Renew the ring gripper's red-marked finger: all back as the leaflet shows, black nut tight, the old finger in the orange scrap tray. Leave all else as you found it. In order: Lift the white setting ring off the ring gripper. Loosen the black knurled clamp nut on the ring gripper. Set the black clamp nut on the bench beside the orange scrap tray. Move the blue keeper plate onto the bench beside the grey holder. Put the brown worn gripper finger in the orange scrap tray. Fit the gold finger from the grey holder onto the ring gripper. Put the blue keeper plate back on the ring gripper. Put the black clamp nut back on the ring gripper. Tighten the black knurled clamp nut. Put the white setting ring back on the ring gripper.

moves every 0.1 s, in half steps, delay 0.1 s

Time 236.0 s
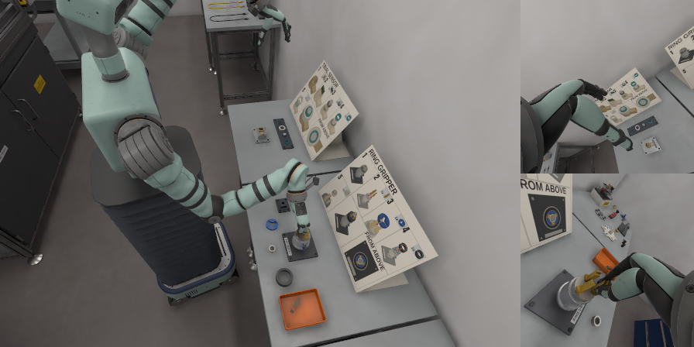C551 R538705355501600493516493402000t514531605i513550605m505537557e465688364 L512603468500600500408500461081t513510603i518411604m503410605e436567510

R498504502e502500488
R498506500e501500494
R498504498
hold
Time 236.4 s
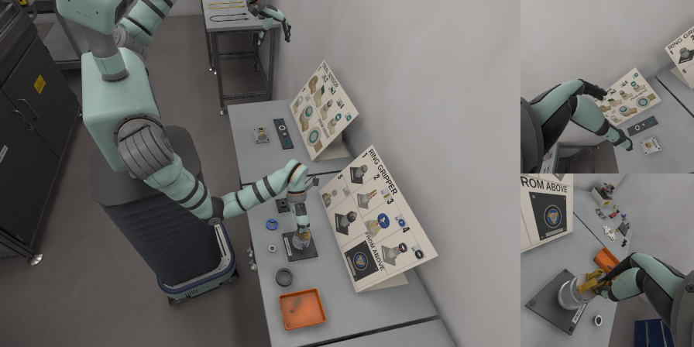C551 R538707355501600493516493402000t514531605i513550605m505537557e465688362 L512603468500600500408500461081t513510603i518411604m503410605e436567510

hold
R498498502t500504499i500497499
Rt500501500i500499500
Rt500499500i500501500
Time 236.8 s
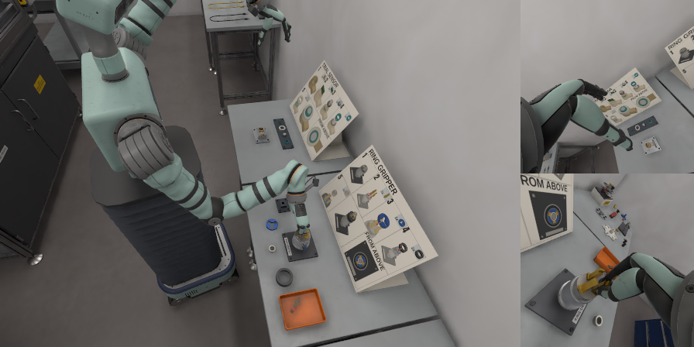C551 R538707355501600493516493402000t514531605i513550605m505537557e465688362 L512603468500600500408500461081t513510603i518411604m503410605e436567510

Rt500498500i500501500
Rt500498500i500502500
Rt500497500i500502500
Rt500493500i500506500m500500501
Rm500499503
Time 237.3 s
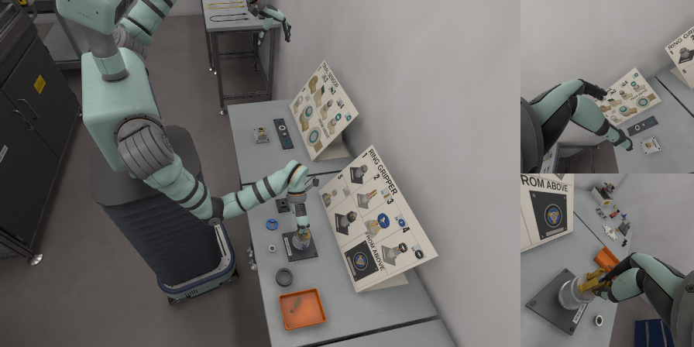C551 R538707355501600493516493402004t513528605i513552605m505537557e465688362 L512603468500600500408500461081t513510603i518411604m503410605e436567510

Ri500503500m500500504
Rm500500504
Rm500500502
Rt499499500m500500502
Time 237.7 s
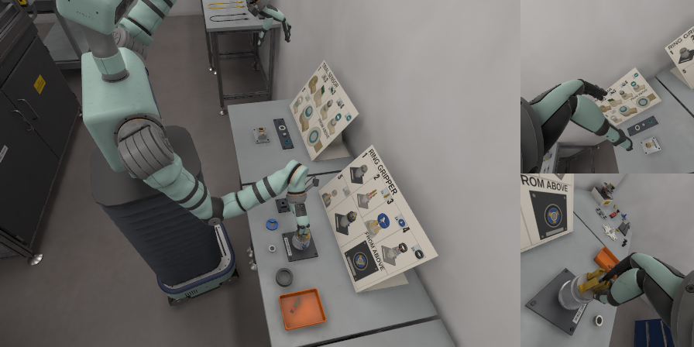C551 R538707355501600493516493402011t513522605i513556605m505536562e465688362 L512603468500600500408500461081t513510603i518411604m503410605e436567510

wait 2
R498480500t500495500i499505500
R496466499500498500500t500490500i499511500
R491468505500488500500t500485500i499516500
R488474511500478500500t500483500i500517500
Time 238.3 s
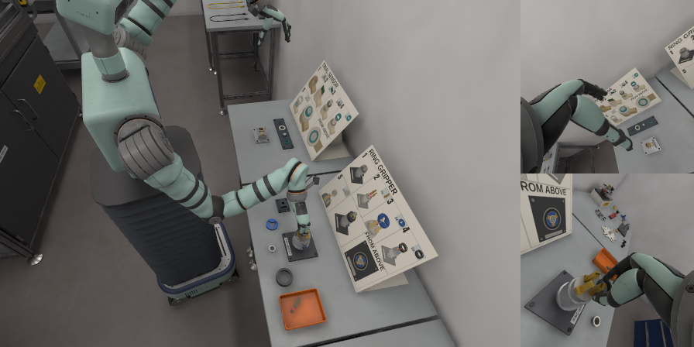C551 R538703356502600494518493402021t513516605i513563605m505536562e465688363 L512603468500600500408500461081t513510603i518411604m503410605e436567510

R482480516500472502500
R477484519500466502500
R475490521500464502500
R477494521502464502500e479506459
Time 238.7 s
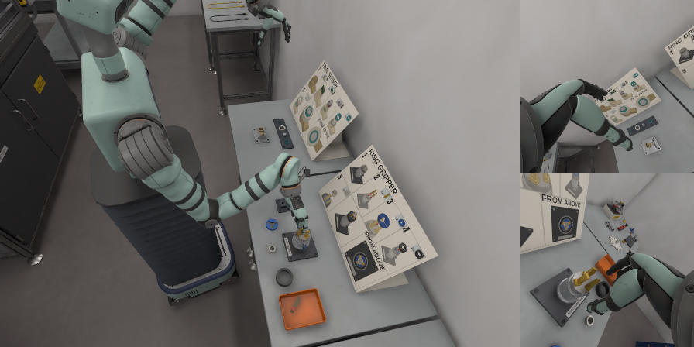C551 R534699359502600494541493409042t512502605i513577605m505536562e460690358 L512603468500600500408500461081t513510603i518411604m503410605e436567510

R477496521502464502500e482502453
R477498519500464502500
R479500519502464502500
R479504519502464502500
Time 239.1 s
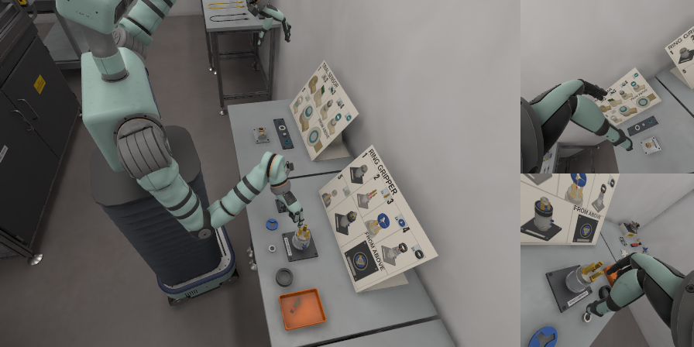C551 R529699365503600495567494426043t513501605i513577605m505536562e456691348 L512603468500600500408500461081t513510603i518411604m503410605e436567510

R479506517502464500500
R482506516502464500500e495486437
R482508516502464502500e501480436
R482510514502464502500
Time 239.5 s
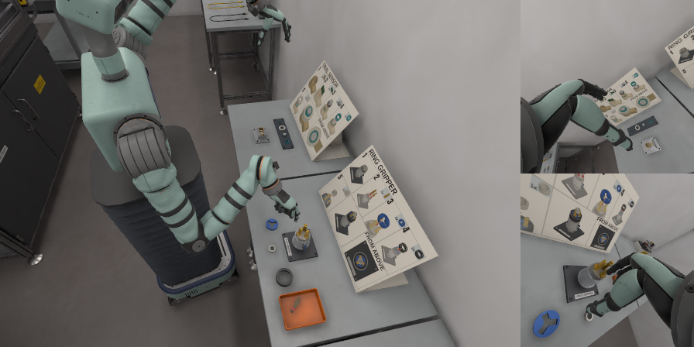C551 R525701368503600495583495445043t513501605i513577605m505536562e454688334 L512603468500600500408500461081t513510603i518411604m503410605e436567510

R484510514502464502500
R486512514502464502500
R486514514502464502500
R486514512502464502500e506462444
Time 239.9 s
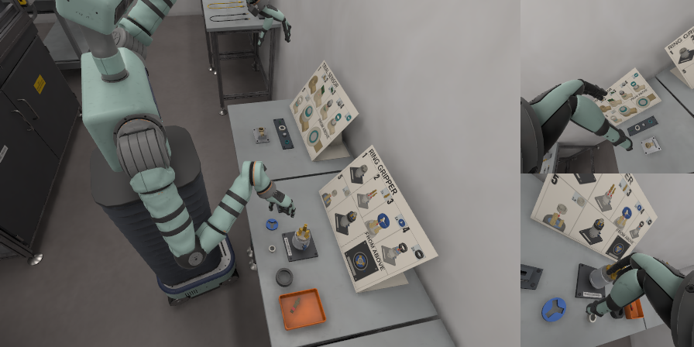C551 R522705371503600496595496471043t513501605i513577605m505536562e454682322 L512603468500600500408500461081t513510603i518411604m503410605e436567510

R486514510502464500500e507460447
R486516510502464500500
R489518509502464502500
R491520509502464502500
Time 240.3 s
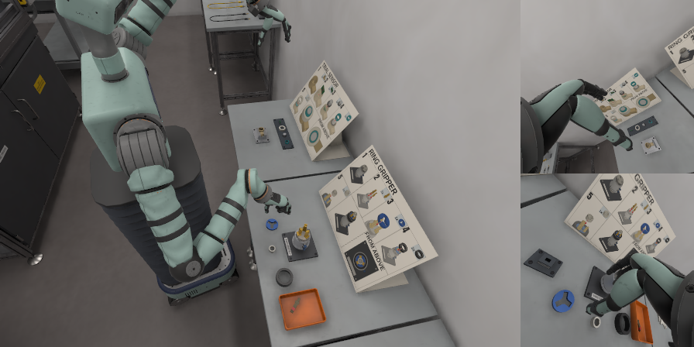C551 R519709374502600497600498498043t513501605i513577605m505536562e455674312 L512603468500600500408500461081t513510603i518411604m503410605e436567510

R493520509502464500500
R493520507502464500500
R493522505502464502500
R495524505502464500500
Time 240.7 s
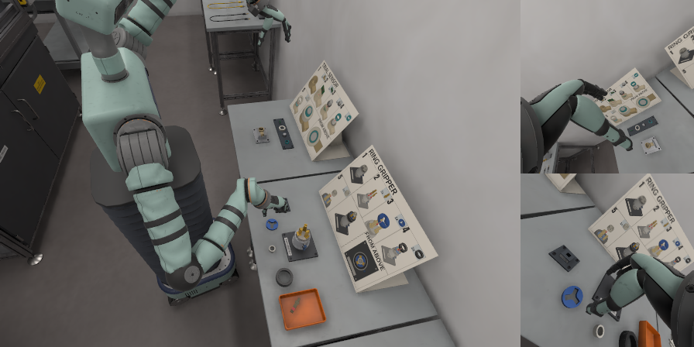C551 R517714376502600498597499526043t513501605i513577605m505536562e456667305 L512603468500600500408500461081t513510603i518411604m503410605e436567510

R495526505502464500500
R495524503502464502500
R497526504502464502500
R497528504500464500500
